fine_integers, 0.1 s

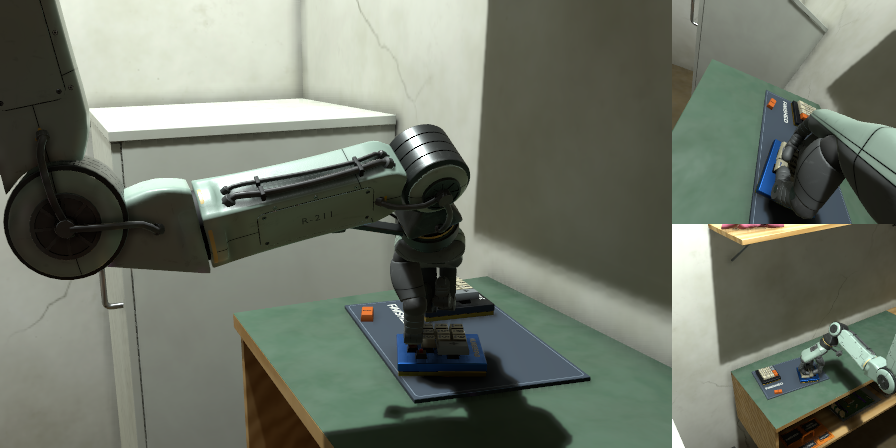R 525 38 42, 0 0 -100, 58 81 0, 3, tips 22 39 129, 25 69 131, 8 53 78, -13 51 69. Camera 62 -713 394, 42 88 -23, 90 -44 -2
52521,3848,4155,9585,29905,-36,311,2185,3922,12914,2454,6943,13116,838,5343,7798,-1347,5063,6894

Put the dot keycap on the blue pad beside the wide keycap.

52499,3856,4146,9586,29897,-42,0,2235,4369,12735,2472,6538,12951,839,5266,7864,-1344,5029,6942
